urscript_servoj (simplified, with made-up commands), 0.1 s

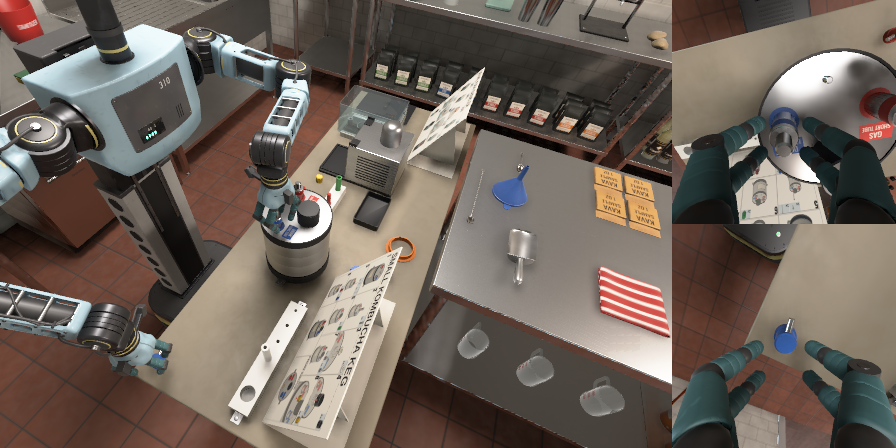R joints 65 92 -98 113 77 -59 -4, 334 -430 839, 0 0 -100, 88 48 0, 42, tips 19 -29 131, 19 29 131, -19 29 131, -19 -29 131. L joints 87 8 -85 82 -94 94 152, 459 -38 1019, 0 0 -100, 21 98 0, 37, tips 19 27 131, 19 -26 131, -19 -26 131, -19 25 131. Torso joints 745. Base. Camera 780 -489 1682, -22 59 -78, 90 42 7
right: servoj([1.1369, 1.6042, -1.7144, 1.9684, 1.3411, -1.0370, -0.0731])
right: rq_move(160)
right: set_thumb([0.019, -0.029, 0.131])
right: set_index([0.019, 0.029, 0.131])
right: set_middle([-0.019, 0.029, 0.131])
right: set_ring([-0.019, -0.029, 0.131])
left: servoj([1.5123, 0.1442, -1.4789, 1.4373, -1.6402, 1.6446, 2.6449])
left: rq_move(171)
left: set_thumb([0.019, 0.027, 0.131])
left: set_index([0.019, -0.026, 0.131])
left: set_middle([-0.019, -0.026, 0.131])
left: set_ring([-0.019, 0.025, 0.131])
set_torso([0.745])
set_base([0.000, 0.000, 0.0000])

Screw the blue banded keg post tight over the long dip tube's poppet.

right: rq_move(159)
right: set_middle([-0.019, 0.028, 0.131])
left: servoj([1.5090, 0.1450, -1.4758, 1.4264, -1.6437, 1.6470, 2.8597])
left: rq_move(170)
left: set_thumb([0.019, 0.026, 0.131])
left: set_index([0.019, -0.027, 0.131])
left: set_middle([-0.019, -0.025, 0.131])
